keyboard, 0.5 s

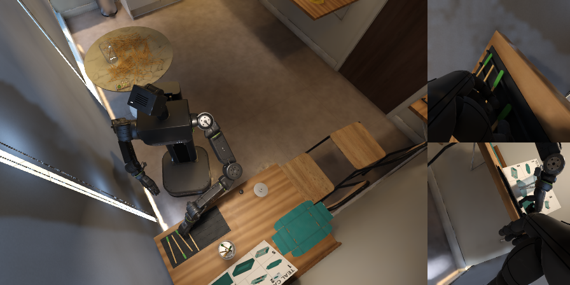R -399 1408 325, 10 89 -44, 83 -32 -45, 81, tips 13 -10 103, 18 89 104, 3 90 105, -11 90 102, -24 88 86. L -161 1372 77, 18 95 -25, 82 -1 57, 10, tips 15 -23 90, 15 -56 92, 6 -37 62, -8 -34 56, -18 -33 50. Base. Camera 2205, 0 91 42, 100 0 0

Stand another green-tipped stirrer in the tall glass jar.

L> f3 x1 thumb 0 -3 0 index 0 2 0
